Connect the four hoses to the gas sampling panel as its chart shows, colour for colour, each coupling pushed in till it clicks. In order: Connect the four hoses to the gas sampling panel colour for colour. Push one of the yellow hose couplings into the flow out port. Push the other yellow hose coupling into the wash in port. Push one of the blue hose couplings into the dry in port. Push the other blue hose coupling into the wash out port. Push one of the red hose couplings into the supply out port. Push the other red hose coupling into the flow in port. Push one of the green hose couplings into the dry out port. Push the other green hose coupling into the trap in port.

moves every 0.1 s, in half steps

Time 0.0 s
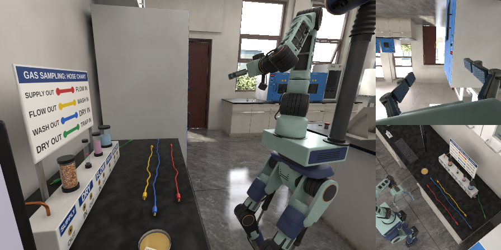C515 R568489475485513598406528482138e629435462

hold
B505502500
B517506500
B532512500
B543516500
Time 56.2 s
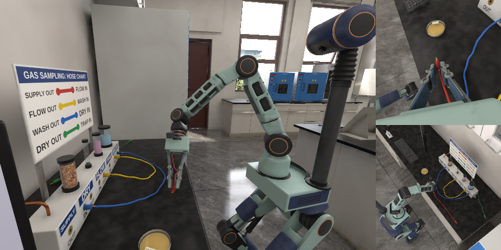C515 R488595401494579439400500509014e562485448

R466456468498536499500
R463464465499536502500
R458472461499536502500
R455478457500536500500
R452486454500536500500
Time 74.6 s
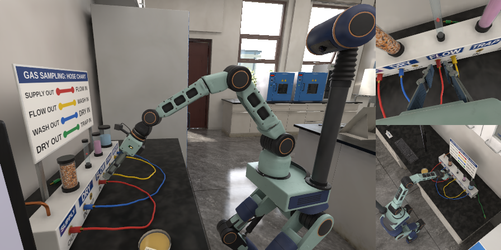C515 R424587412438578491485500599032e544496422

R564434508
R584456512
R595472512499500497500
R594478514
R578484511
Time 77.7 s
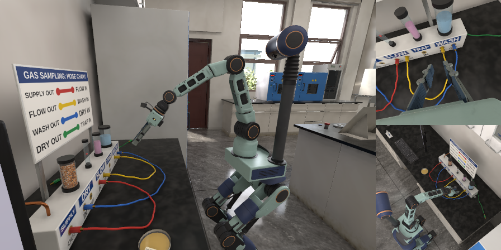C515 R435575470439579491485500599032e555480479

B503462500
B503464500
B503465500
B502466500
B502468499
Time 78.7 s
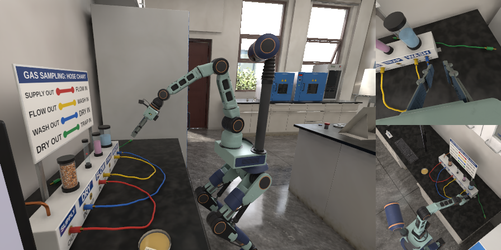C515 R424575501439579491485500599032e544480512

B501484500
B501488500
B501491500
B501494500
hold
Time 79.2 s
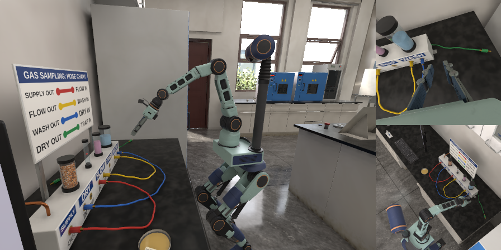C515 R422575507439579491485500599032e542480518

hold
hold
hold
R497502512500508500500
R495504526500516500503
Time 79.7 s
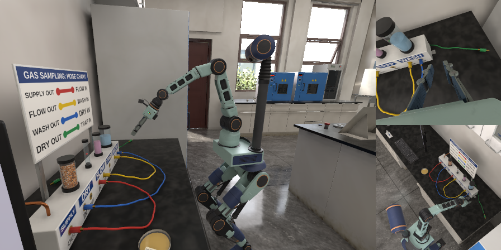C515 R422576508439579493490500599032e542480518

R494506541501524503503
R493508553501532503500
R491510557502536501500
R489510558502536501500
R489508558504538502500
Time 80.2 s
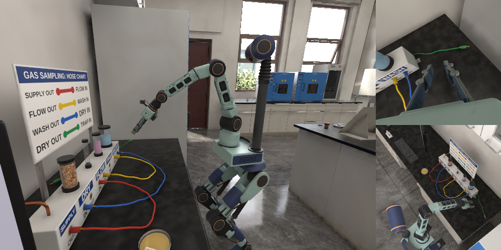C515 R419578523439578513520500598035e540482510

R489508558503538503503
R488510554501536503500
R487510555502536501500
R485510552504536502500
R483510549503536503500
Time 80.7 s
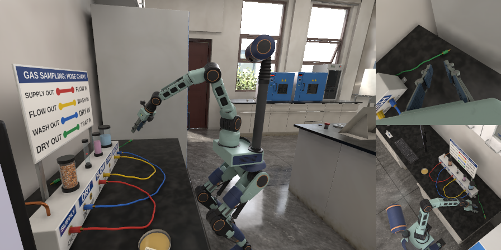C515 R416581538446577534552498585038e532489497

R482510549503536503500
R479510545501536503503
R472512540502536501500
R468514539502536501503
R462516528501536503500
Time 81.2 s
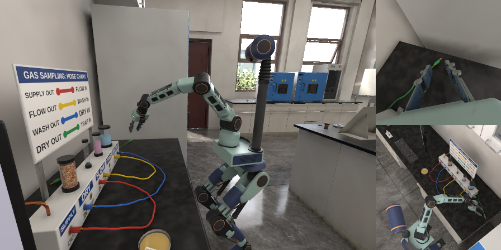C515 R409583550460576552578498562042e518503488

R458518522503536503500
R458524517504534502500
R461528514501536503500
R470534515501536503500
R479542515501534503500
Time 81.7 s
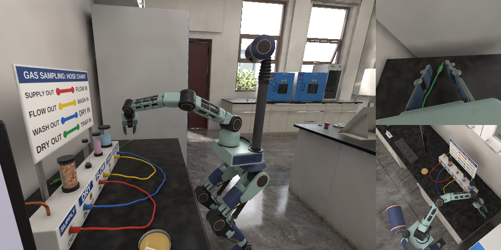C515 R399591554480574564595499532042e499526488

R485546515501534503500
R492546514501532503500
R495540511502524501500
R499528508502516501500
R500514504499510502500
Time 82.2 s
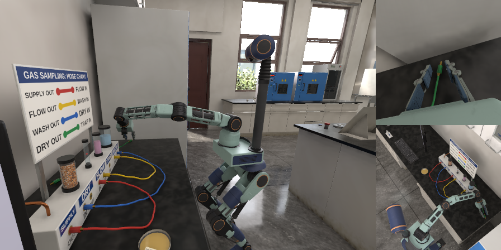C515 R397601557495573568600500508042e488543497

hold
R500500500
hold
R500502500
R499508502500496500500
R498516506500494500500
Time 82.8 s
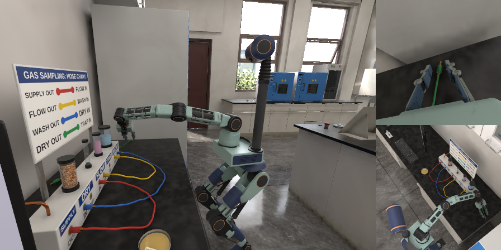C515 R397602557494573568600500508042e488544497

R498518504
R500518500
R500516500
R500512500
hold
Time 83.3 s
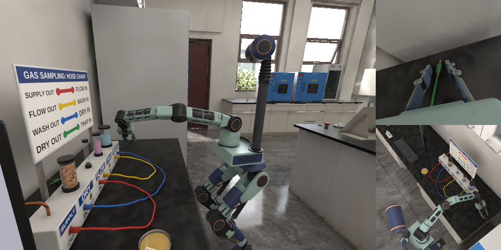C515 R397605557493573568600500510042e488545496

hold
R499506497500500500490
R499502493500500500490
R499502493498500499490
R499502497498500499465
hold
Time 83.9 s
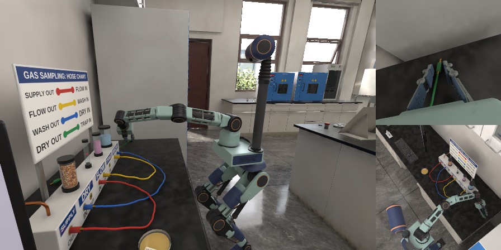C515 R397605557493573568600500510027e488545497

R502500501500500500500
hold
R500500500
hold
R504498502
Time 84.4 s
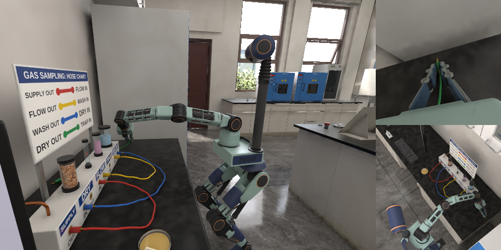C515 R397605556493573568600500510013e488545496

R518486510500496500500
R534468517500492500500
R558450522500488500500
R573440522502486501500
R584434516502484501500
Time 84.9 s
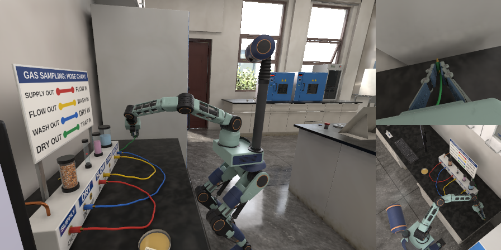C515 R409596561486573567598501519013e499527486

R586434506501484498500
R587436495501484498500
R588436483501484498500
R587438469501484498500e605430477
R584440460501484498500
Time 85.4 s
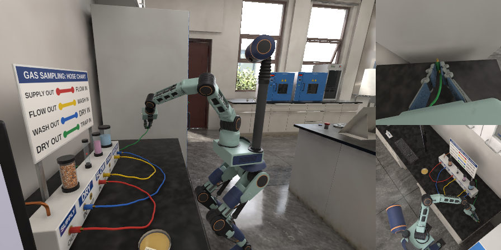C515 R432579558475573563593501536013e526503479

R580444449501484498500
R577448441501486498500
R574454432503486499500
R569460425503484499500
R561466417501484498500
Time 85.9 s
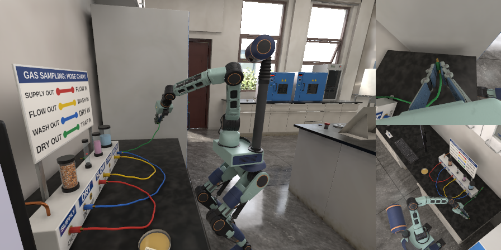C515 R453567541464573558586501551013e559490478

R555474410501484498500
R550484402501484498500
R544494397501484498500
R534502393500484500500
R528506392500484500500
